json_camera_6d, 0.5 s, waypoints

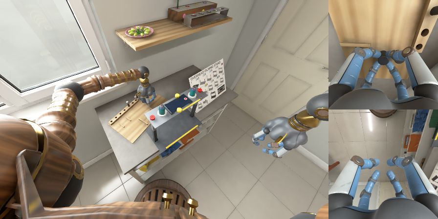R 481 165 575, 0 61 79, 19 -78 60, 38, tips 0 -29 179, 28 0 179, 0 29 178, -28 0 179. L -139 -72 1014, 0 61 79, -98 17 -13, 26, tips 0 23 176, 23 1 175, 0 -22 176, -22 0 176. Base. Camera 806, 0 -61 -79
{"right": {"position": [0.481, 0.165, 0.575], "rotation": [-0.982, -0.148, 0.117, 0.188, -0.778, 0.599], "gripper": 0.038, "thumb": [0.000, -0.029, 0.179], "index": [0.028, 0.000, 0.179], "middle": [0.000, 0.029, 0.178], "ring": [-0.028, 0.000, 0.179]}, "left": {"position": [-0.139, -0.072, 1.014], "rotation": [0.212, 0.774, -0.597, -0.977, 0.167, -0.129], "gripper": 0.026, "thumb": [0.000, 0.023, 0.176], "index": [0.023, 0.001, 0.175], "middle": [0.000, -0.022, 0.176], "ring": [-0.022, 0.000, 0.176]}, "base": [0.000, 0.000, 0.000]}

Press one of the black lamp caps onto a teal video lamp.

{"right": {"position": [0.481, 0.165, 0.575], "rotation": [-0.982, -0.148, 0.117, 0.188, -0.778, 0.599], "gripper": 0.038, "thumb": [0.000, -0.029, 0.179], "index": [0.029, 0.000, 0.178], "middle": [0.000, 0.028, 0.178], "ring": [-0.028, 0.000, 0.178]}, "left": {"position": [-0.140, -0.087, 0.995], "rotation": [0.212, 0.774, -0.597, -0.977, 0.167, -0.130], "gripper": 0.011, "thumb": [0.000, 0.002, 0.162], "index": [-0.010, 0.000, 0.154], "middle": [0.000, 0.012, 0.152], "ring": [0.009, 0.000, 0.154]}, "base": [0.000, 0.000, 0.000]}
